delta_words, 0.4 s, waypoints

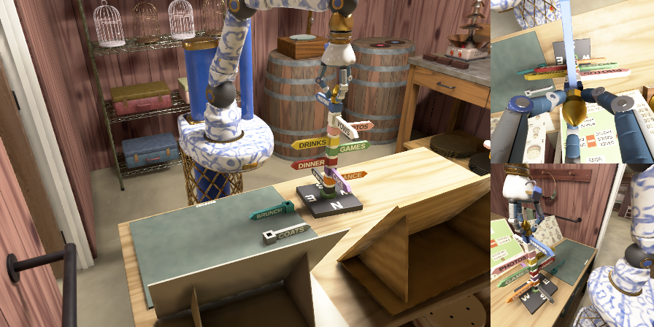R 249 360 1054, 0 100 1, 93 0 -37, 25, tips 0 -18 146, 18 11 147, -19 12 146. Base. Camera 731, -2 48 88, 100 4 0

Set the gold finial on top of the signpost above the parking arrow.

R right 1 up 1 near 1 cw 55 close 15t500508496i478495490m521492489 B500500500
